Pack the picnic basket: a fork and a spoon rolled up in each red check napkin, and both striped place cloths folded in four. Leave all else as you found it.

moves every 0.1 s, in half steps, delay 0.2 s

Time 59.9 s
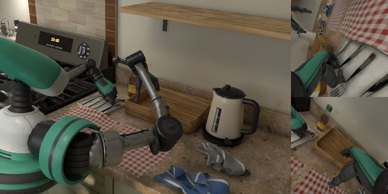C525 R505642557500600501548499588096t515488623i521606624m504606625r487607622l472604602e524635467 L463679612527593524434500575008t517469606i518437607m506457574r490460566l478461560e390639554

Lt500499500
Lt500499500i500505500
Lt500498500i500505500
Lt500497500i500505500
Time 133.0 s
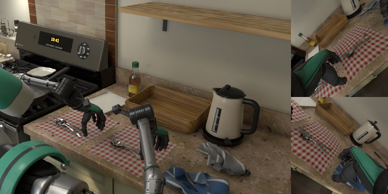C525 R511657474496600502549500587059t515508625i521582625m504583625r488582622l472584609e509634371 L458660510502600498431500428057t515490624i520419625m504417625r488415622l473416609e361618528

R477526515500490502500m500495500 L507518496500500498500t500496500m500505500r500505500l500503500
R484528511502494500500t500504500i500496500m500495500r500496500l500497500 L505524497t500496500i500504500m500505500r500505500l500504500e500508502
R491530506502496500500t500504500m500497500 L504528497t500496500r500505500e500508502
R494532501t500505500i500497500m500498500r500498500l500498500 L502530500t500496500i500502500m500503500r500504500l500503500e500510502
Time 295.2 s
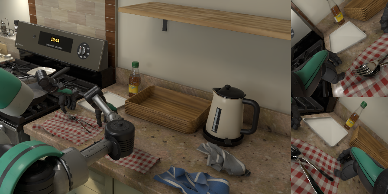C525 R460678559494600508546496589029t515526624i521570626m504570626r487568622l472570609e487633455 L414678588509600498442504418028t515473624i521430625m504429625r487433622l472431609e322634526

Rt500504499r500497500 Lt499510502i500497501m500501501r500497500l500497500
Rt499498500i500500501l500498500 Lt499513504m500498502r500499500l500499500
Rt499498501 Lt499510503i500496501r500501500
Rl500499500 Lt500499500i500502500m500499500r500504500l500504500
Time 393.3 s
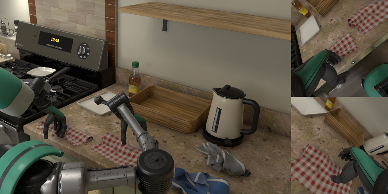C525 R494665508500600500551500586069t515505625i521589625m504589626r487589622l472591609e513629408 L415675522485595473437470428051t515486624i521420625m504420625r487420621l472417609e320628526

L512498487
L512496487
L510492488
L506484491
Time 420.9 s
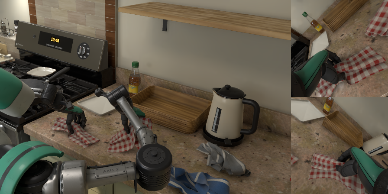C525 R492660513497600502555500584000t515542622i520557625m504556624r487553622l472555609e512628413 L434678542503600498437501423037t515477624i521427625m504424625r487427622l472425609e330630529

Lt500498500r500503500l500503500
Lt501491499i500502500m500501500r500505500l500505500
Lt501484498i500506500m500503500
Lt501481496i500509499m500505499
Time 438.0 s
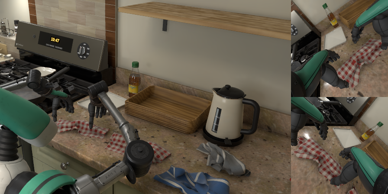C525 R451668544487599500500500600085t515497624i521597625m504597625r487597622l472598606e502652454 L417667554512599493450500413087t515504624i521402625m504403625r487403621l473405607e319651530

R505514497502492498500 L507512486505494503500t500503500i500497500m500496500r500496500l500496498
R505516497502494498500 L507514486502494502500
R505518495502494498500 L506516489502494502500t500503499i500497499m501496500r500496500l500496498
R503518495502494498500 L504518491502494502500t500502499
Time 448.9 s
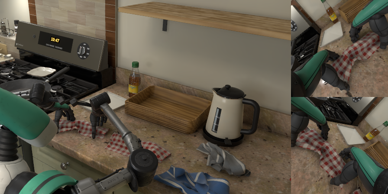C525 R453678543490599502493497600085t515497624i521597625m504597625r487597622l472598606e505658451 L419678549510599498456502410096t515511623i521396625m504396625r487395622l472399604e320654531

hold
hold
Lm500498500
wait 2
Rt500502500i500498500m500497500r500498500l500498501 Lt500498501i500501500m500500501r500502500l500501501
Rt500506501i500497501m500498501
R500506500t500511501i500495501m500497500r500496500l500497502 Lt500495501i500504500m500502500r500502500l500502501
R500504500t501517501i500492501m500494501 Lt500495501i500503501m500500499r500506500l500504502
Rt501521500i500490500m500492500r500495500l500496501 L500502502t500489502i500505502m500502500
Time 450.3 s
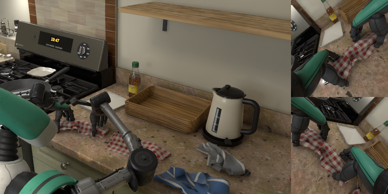C525 R453678543490599501493498600056t516517625i521584626m504591625r487590622l472592608e505658451 L419678550510599498457502410084t515499626i521403627m504397625r487402622l472402606e320654532

Ri500500499m500493500 Lt501500500i500499499m500502500r500502500
Ri500501500r500497500l500498500 Lt500494500i500502500m500504500
Rt500495500i500503500m500499500r500504500l501502500 Lt501487500i500506500m500506500l499498499
Rt500492500i500506500m500503500r500510500l500509500 Lr500501500l499498499
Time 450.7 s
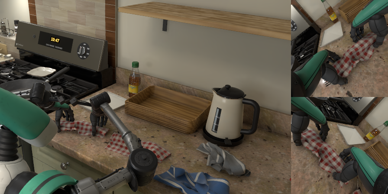C525 R453678543490599502493498600055t515514624i521582625m504587625r487579622l472580609e505658451 L419678549510599497457502410076t515494626i521407627m504399625r487404622l473406607e320654532

Rt500491500i500506500m500504501r500511500l500510499 Lt501491499m500504500r500502500l499499500
Rt500492500m500504501l500507499 Lt500498499i500500499r500504500l499499500
Ri500502500m500504501l500503499 Lt500502499i500500499m500503500r500505500l499501500
Rt500499500 Lt500502499i500502499m500505500r500507500l500505501
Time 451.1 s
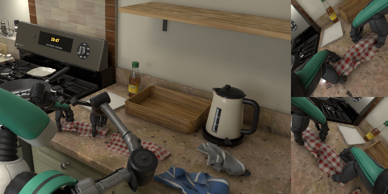C525 R453678543490599501493498600065t515507624i521588625m504587624r487587622l472588609e505658451 L419678549510599497457501410063t515486626i521412627m504404625r487406622l473408608e320654532

Rm500505501 Lt500502499m500505500r500507500l500506501
Rt500503500i500498500m500501501r500498500l500499500 Lm500505500
Rt500504500m500499500r500493500l500496500 Lt500504500i500499500m500503500r500500501l500499500
Rt501509500i500495500m500497500r500493500l499496500 Lt499508500i500495500m500501500r500494500l500497500
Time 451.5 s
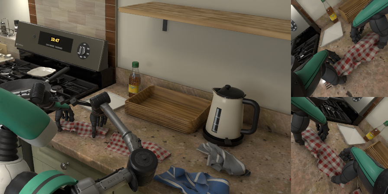C525 R453678543490599501493498600070t515503624i521589625m504587625r487590622l473589609e505658451 L419678550510599497457502410062t516487625i521414626m504406625r487413621l473412609e320654532

Rt501514500i500492500m500495500r500494500l499498499 Lt499511500i500493500m500499501r500491500l500492498
Rt500499500i500501500m500501501r500504500l499508498 Lt500510500
Ri500503500r500505500l500506498
Rt499492500l500505499 Lt500502500
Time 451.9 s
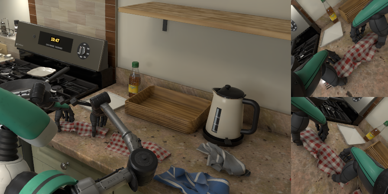C525 R453678543490599501493498600059t515511624i521584625m504586625r487583622l473582611e505658451 L419678550510599497457502410072t515495625i521409626m504407625r487410622l472409609e320654532

Rm499503501 Lm499499500
Rt500501500i500499500m500501501r500498500l500498500 Lt500498500i500501500m499502500r500502500l500502501
Rt500507500i500497500m500499500r500493500l500493500 Li500499500m500501500r500505500l500504502
Rt501513499i500493500m500497500 Lt500491501i500503500m500503500r500505500
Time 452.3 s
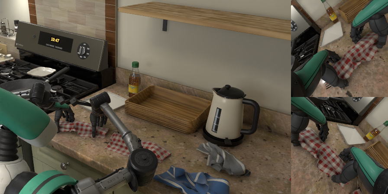C525 R453678543490599502493498600065t515506625i521587625m504585625r487587622l473590609e505658451 L419678549510599498457502410079t515501624i521407626m504407625r487406622l472405607e320654532

Rt501515499i500492500m500496500 Lt501484500i500508500m500505500r500504500l500503501
Rt501511499m500495500r500496500l500497500 Lt501480499i500511500m500507500
Rt500504500i500496500m500493500r500494500l500494500 Lt501486499i500507500m500507500r500503500l500503501
Ri500497500m500493500r500493500l500493500 Lt500497499m500507500r500508500l500508500
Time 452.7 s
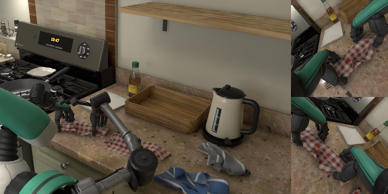C525 R453678543490599502493498600047t516519624i521579625m504584625r487581622l473583609e505658451 L419678549510599497457502410065t515490625i521413626m504409625r487412622l472410609e320654532

Rt499499500i500499500r500496500l500496500 Lt499503500r500507500l500506500
Rt499495500i500502500m500498500r500502500l500502500 Lt499507500i500499499m500503500r500501500l500501500
Rt500492501i500505500m500501501r500507500l500507500 Lt499510501i500496500m500499501r500495500l500497500
Rt500492501i500505500m500502501r500508500l500508500 Lt500509501r500494500l500496500
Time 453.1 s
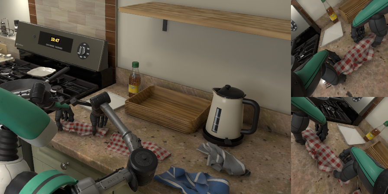C525 R453678543490599502492498600042t515521624i521576625m504580625r487574622l473576609e505658451 L419678550510599498457502410053t516484624i521417626m504414625r487419622l473417609e320654532

Rt500494500m500502501l500505500 Lt500506500i500497500m500498501r500496500
Rt500496500m500502501
Lm500498500l500498500
Rm499502501
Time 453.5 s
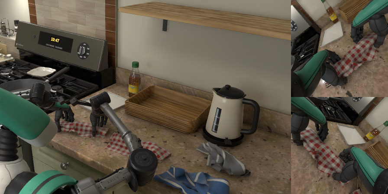C525 R453678543490599502493498600054t515512624i521582625m504581625r487582622l473584609e505658451 L419678549510599498457502410065t515493625i521413626m504413625r487413622l472412609e320654532

Rt500504500i500499500m499500500r500495500l500495500 Lt500499500i500501500m499500500r500503500l500502500
Rt500510499i500496500m500498500r500494500l500494500 Lt500491500i500505500m500503500
Rt501516498i500492500m500496500 Lt501483499i500509500m500505500
Rt501517497i500491499m500495499r500496500l500497500 Lt501479498i500511500m500507500r500505500l500504500
Rt501514498i500491499m500493500r500496500l500496500 Lt501482497i500511499m500509499r500508500l500507500
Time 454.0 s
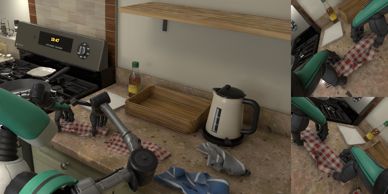C525 R453678543490599502493498600048t515517624i521579625m504581625r487578622l473579609e505658451 L419678549510599498457502410059t515489625i521415625m504414625r487415622l473413609e320654532

Rt500506499m500493500r500494500l500495500 Lt500490498i500509499m500510500r500510500l500510500
Rm500494500r500494500l500494500 Lt500497499m500509500r500509500l500509500
Rt499498501m500495500r500495500l500495500 Lt499502501r500508500l500507500
Rm500496500r500496500l500496500 Lt499503501i500501500r500504500
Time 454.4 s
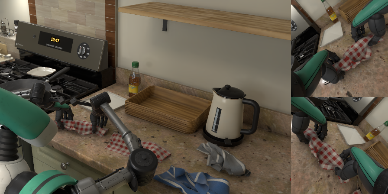C525 R453678543490599502492498600025t516532622i521569624m504575624r487572622l472574609e505658451 L419678550510599497457502410030t516470622i521427625m504423624r487424622l473423609e320654532

Rt500497502l500497500 Lt499506502i500499501m500501501r500499500l500499500
Rt500503500i500497500m500496500 Li500498501m500499501r500499500l500499500
Rt501509498i500494500m500495500r500498500l500498500 Lt500499500i500501500m500500501r500502500l500502500
Rt501513496i500492499m500494500r500498500l500498500 Lt501490498i500506499m500502500r500504500
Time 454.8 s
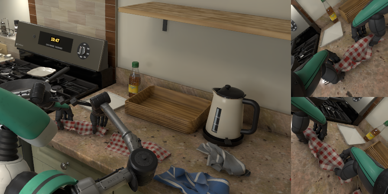C525 R453678543490599501493498600026t515529623i521569624m504572624r487567622l472569609e505658451 L419678550510599497457502410033t515475624i521428625m504426625r487428622l473426609e320654532

Rt501512496i500493498m500494499r500497500l500497500 Lt502483496i500509498m500505499l500503500
Rt501509497i500494498m500494499r500497500l500497500 Lt501483495i500509498m500506499
Ri500495499m500495500r500497500l500497500 Li500508498m500506499r500502500l500503500
Rr500496500l500497500 Lt500491498m500504500r500503500l500503500
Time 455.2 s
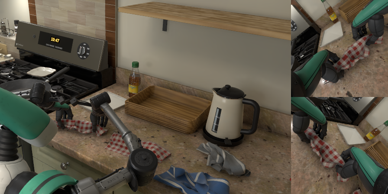C525 R453678543490599501493498600007t517541620i521562623m504565624r487565622l472566609e505658451 L419678550510599497457502410019t516465622i521433624m504428624r487432622l473429609e320654532

Rt500505499i500495499m500497500l500497500 Li500507499m500503500
Ri500495499r500496500 Li499506499m500502500r500502500l500502500
Rt500506499i499494499m500497500l500498500 Lt500493498i499507499m500503500r500503500l500503500
Rt500506498r500497499l500498500 Li500508499m500503500l500503500
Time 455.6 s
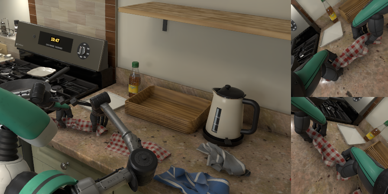C525 R453678543490599501492498600002t517544620i521560624m504561624r487562622l472563609e505658451 L419678550510599497457502410010t516459621i521436624m504433624r487434622l473432609e320654532

Rt500507497i499493498m500497499r500497499l500498500 Lt500492497m500503500r500503500l500503500
Rt500508497i500492498m500497499r500497500l500498500 Lt501491496i500508498m500503499
Rl500498500 Lt501490496i499509497m500504499r500503499l500502500
hold
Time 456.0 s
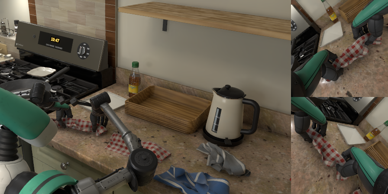C525 R453678543490599501493498600001t517544620i520560624m504559624r487558621l472560609e505658451 L419678549510599497457502410009t516460622i521437625m504435624r487437622l473436609e320654532

Ri500491497m500497499r500499500l500499500 Li500508498
Lr500502500
hold
Rt500509497l500499500 Lt500489496
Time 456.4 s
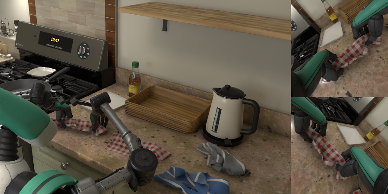C525 R453678543490599501493498600000t517544621i521560625m504559624r487556622l472558609e505658451 L419678549510599497457502410008t517460622i521438624m504436624r487438622l473437609e320654532

Ll500501500
Rm500497499r500499500
Rm500496499
hold
Ri499490497 Li500508498
Rt500510496l500499500
Rr500499500
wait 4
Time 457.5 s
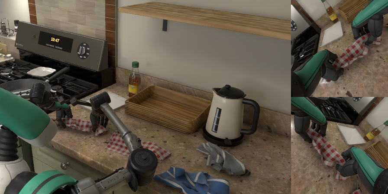C525 R453678543490599501493498600000t517544621i520560625m504558624r487555622l472556609e505658451 L419678549510599497457502410008t517461622i521438624m504436624r487438622l473438609e320654532

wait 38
R500502500 L500502500
L500500500
R500498500m501496499 L500496500e498492498
R500494500 L500492500i499508498
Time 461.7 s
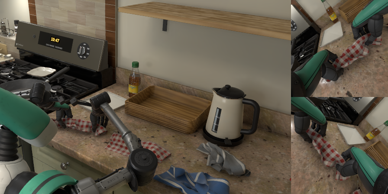C525 R453678543490599501493498600000t517544621i520560625m504558624r487555622l472556609e505658451 L419678550510599497457502410008t517461622i521438624m504436624r487438622l473438609e320654532

R500490500 L500486500t500488496
R500486500t499505499i500492498m500498500 L500484500r500502499
R500482498t499500500i500495499m500499500r500499500e498484500 L500480500i500508497m500503499l500501500
R500480498l500499500 L500476500t501487495i500509497r500503499
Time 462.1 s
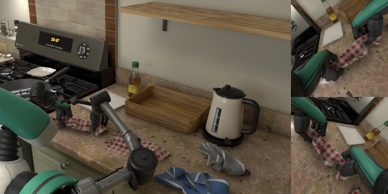C525 R453677543490599501493499600000t517544621i520560625m504557624r487554622l472556609e505657451 L419677549510599497456501410008t516461622i521438625m504437624r487438622l473438609e320652531

R500476500t499502499i500494498m500498499r500499500 L500472500
R500474500 L500472500
R500474500 L500472500
R500474498 L500472500
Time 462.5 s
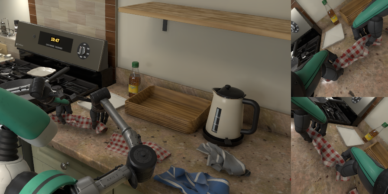C525 R453673543490599501493499600001t517542622i521558625m504557625r487554622l472556609e504654452 L419672549510599497456501410008t516461623i521439624m504437624r487439622l473438610e321651532

R500476498 L500474500
R500480500 L500478500
R500486500 L500484500
R500490500 L500490500
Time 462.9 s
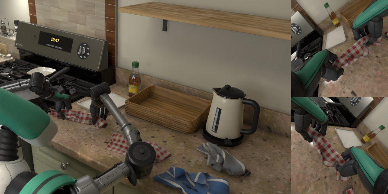C525 R453668543490599501493499600001t517542622i521558625m504557624r487553622l472556609e503652452 L419666549510599497456501410008t516461623i521439624m504437624r487439622l473438610e323649532

hold
hold
hold
R504498499 L504496501502500500500
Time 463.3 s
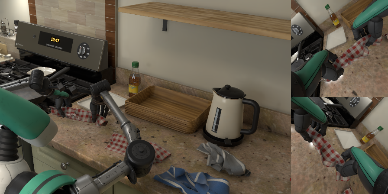C525 R453666543490599501493499600001t517542622i521558625m504557624r487553622l472556609e503651453 L419664550510599497456501410008t516461623i521439624m504437624r487439622l473438610e324648532

R510494498502502498500 L509492504502502500500
R520488498504508499500 L520486506502508500500
R528482498504512499500 L531482510504510499500
R538476496506514499500 L542476514506514499500
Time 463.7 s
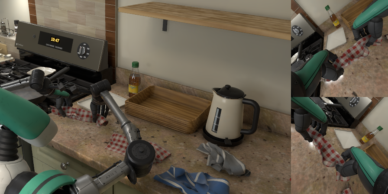C525 R454665543490600501493498600001t517542622i521558625m504557624r487553622l472556609e503651452 L420664550510600498456502410008t516461623i521439624m504437624r487439622l473438610e324648533

R544472497508516498500i500496499 L551472518508516498500e537482511
R546470497508518498500 L553470518508518498500
R546472497508518498500 L552470516507518496500
R548476494507516496500 L554476513507516496500
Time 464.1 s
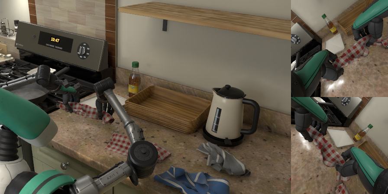C525 R461661543491599506503494600001t517542622i521558625m504557624r487553622l472556609e505649449 L429659553510600500447505415008t516461623i521439624m504437624r487439622l473438610e331646535

R550478494507514496500 L556478513509514496500
R552480493509514496500 L559480508511514494500
R551484491511514494500 L558484504511512494500
R553486489511512494500 L558486504511512494500
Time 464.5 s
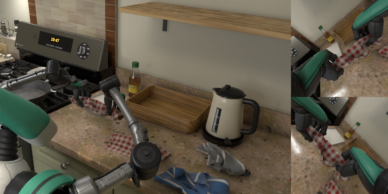C525 R472655542494599513515488598001t516542622i521558625m504557624r487553622l472556609e508647444 L441654556512599504437511423008t517461623i521440624m504437624r487439622l473438610e341643536

R553486489509512496500 L558486502511512494500e535488501
R547488490509512496500 L554488503511510494500e535490499
R539490492507510494500 L544488503509508494500
R527492494505506497500 L529492502505506497500t500486495
